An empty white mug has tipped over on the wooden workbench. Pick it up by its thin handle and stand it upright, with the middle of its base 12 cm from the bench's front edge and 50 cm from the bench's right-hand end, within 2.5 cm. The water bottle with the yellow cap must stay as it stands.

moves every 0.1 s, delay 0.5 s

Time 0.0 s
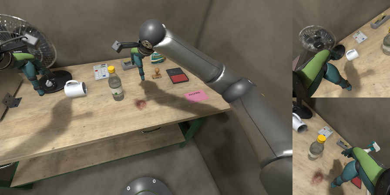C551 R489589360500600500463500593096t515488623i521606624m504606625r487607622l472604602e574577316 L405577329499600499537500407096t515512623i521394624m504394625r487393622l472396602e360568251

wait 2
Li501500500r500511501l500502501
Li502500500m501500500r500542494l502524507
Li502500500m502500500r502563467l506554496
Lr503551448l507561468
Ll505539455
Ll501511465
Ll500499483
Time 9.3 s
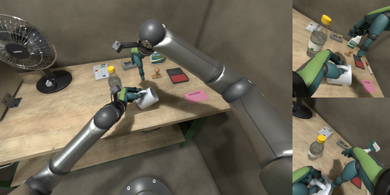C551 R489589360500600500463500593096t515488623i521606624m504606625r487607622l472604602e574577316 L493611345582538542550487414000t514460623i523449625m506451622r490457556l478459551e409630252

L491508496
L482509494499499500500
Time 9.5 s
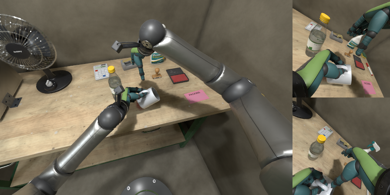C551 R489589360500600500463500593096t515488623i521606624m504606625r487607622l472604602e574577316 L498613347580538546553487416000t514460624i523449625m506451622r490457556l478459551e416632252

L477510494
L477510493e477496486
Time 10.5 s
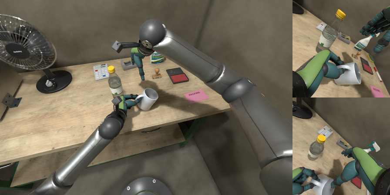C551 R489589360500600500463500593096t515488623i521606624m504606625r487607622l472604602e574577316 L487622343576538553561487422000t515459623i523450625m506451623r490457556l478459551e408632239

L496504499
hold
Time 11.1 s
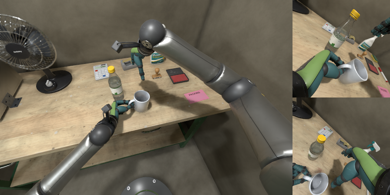C551 R489589360500600500463500593096t515488623i521606624m504606625r487607622l472604602e574577316 L478628341576538553561487422000t515459623i524450625m506450623r490457556l478459551e402630233

Lt500501500i500499500m500499500
Li500498500m500499500
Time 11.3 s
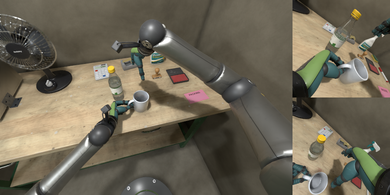C551 R489589360500600500463500593096t515488623i521606624m504606625r487607622l472604602e574577316 L478629341576538553561487422000t515459623i524450625m506450624r490457556l478459551e402630233

L500500500t500502500i500498500m500498500
Lt500503500i500497500m500497500
Lt500506500i500493500m500493500r500501501l500501501
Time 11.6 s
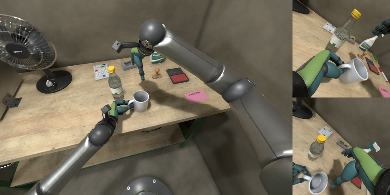C551 R489589360500600500463500593096t515488623i521606624m504606625r487607622l472604602e574577316 L478629341576538553561487422000t515459623i524450625m506450624r490457556l478459551e402630233

Lt500507500i500490500m500492501r500501502l500501504
Li500492500m500493501r500502506l500501503
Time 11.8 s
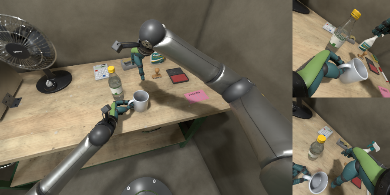C551 R489589360500600500463500593096t515488623i521606624m504606625r487607622l472604602e574577316 L478629341576538553561487422000t515460624i524449625m507449624r490457556l478459551e402630233

Lm500496501r500501504l501501506
Lt500503501i500497501m500496501
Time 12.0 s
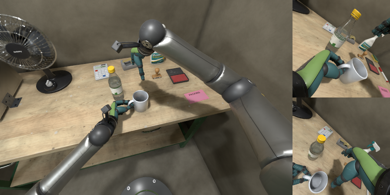C551 R489589360500600500463500593096t515488623i521606624m504606625r487607622l472604602e574577316 L478629341576538553561487422000t515460624i524448625m507448624r490457556l478459551e402630233

L498500499t500508501i500492501m500491501r500502503l501501504
L496500497t500513500i500487500m500486500r500502503l500500502
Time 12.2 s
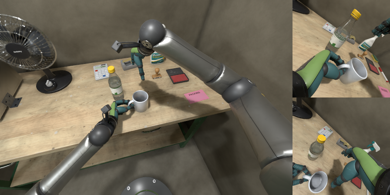C551 R489589360500600500463500593096t515488623i521606624m504606625r487607622l472604602e574577316 L478629341576538553561487422004t515464624i524444625m507444624r490458556l478459552e402630233

L494500496t500517500i500484500m500483500r500501503
L493500495t500518500i500483500m500483500l500500501
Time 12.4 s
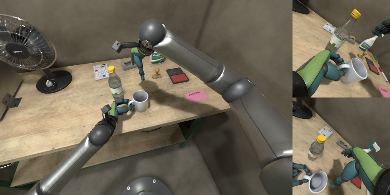C551 R489589360500600500463500593096t515488623i521606624m504606625r487607622l472604602e574577316 L478629341576538553561487422013t515467624i524439625m507440625r490459560l478460554e402630233

L489499492t500518500i500483500m500483500r500499501
L485496489t500517500i500484500m500484500r500499501
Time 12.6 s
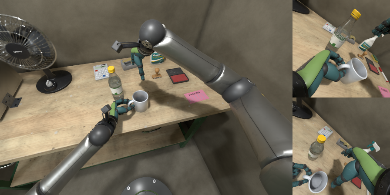C551 R489589360500600500463500593096t515488623i521606624m504606625r487607622l472604602e574577316 L478629341576538553561487422016t515469624i524437626m507438625r490459561l479461558e402630232

L482492487r500499501
L481486487e476484490
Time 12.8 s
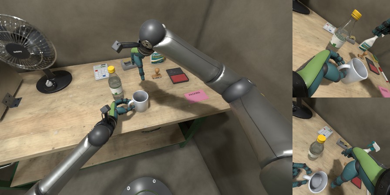C551 R489589360500600500463500593096t515488623i521606624m504606625r487607622l472604602e574577316 L477629340576538553561487422033t515477624i524428626m507428625r490461564l479461559e400630231

L485478489r500500501
L490473493
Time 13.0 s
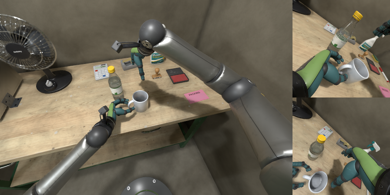C551 R489589360500600500463500593096t515488623i521606624m504606625r487607622l472604602e574577316 L475629339576538553561487422056t514488624i524418626m507418625r490461564l478461560e398629229

L495474497
L498480499
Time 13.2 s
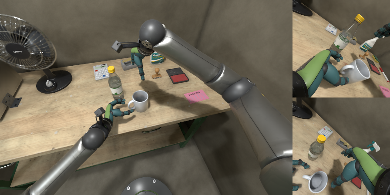C551 R489589360500600500463500593096t515488623i521606624m504606625r487607622l472604602e574577316 L472628336576538553561487422077t514499624i524407626m507407625r490460565l479461560e394626226

L499489500
hold
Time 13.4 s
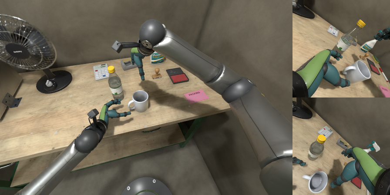C551 R489589360500600500463500593096t515488623i521606624m504606625r487607622l472604602e574577316 L467624333576538553561487422083t514502624i524405626m507404625r490460566l479461560e390623225

hold
hold
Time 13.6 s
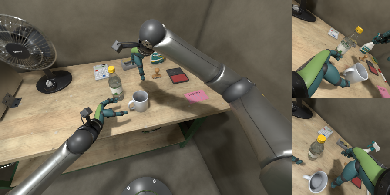C551 R489589360500600500463500593096t515488623i521606624m504606625r487607622l472604602e574577316 L466618332576538553561487422083t514503624i524404626m507404625r490460566l479461560e387621227

hold
hold
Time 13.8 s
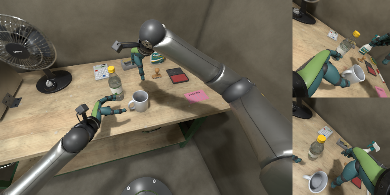C551 R489589360500600500463500593096t515488623i521606624m504606625r487607622l472604602e574577316 L465614332576538553561487422083t514503624i524404626m507404625r490460566l479461560e387621228

hold
hold
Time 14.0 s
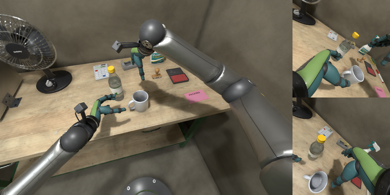C551 R489589360500600500463500593096t515488623i521606624m504606625r487607622l472604602e574577316 L465614332576538553561487422083t514503624i524404626m507404625r490460566l479461560e387620228

hold
hold
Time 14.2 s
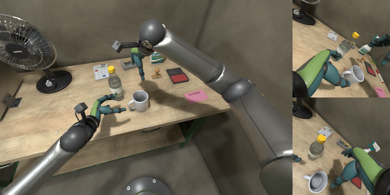C551 R489589360500600500463500593096t515488623i521606624m504606625r487607622l472604602e574577316 L465614332576538553561487422083t514503624i524404626m507404625r490460566l479461560e387620228

hold
hold
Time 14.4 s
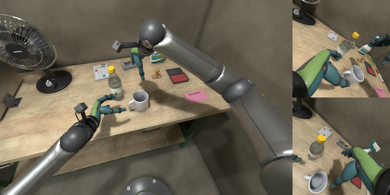C551 R489589360500600500463500593096t515488623i521606624m504606625r487607622l472604602e574577316 L465614332576538553561487422083t514503624i524404626m507404625r490460566l479461560e387621228

hold
hold
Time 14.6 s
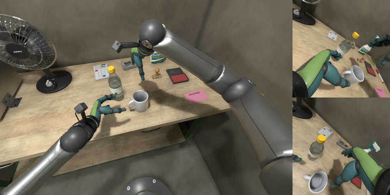C551 R489589360500600500463500593096t515488623i521606624m504606625r487607622l472604602e574577316 L465614332576538553561487422083t514503624i524404626m507404625r490460566l479461560e387621228

done
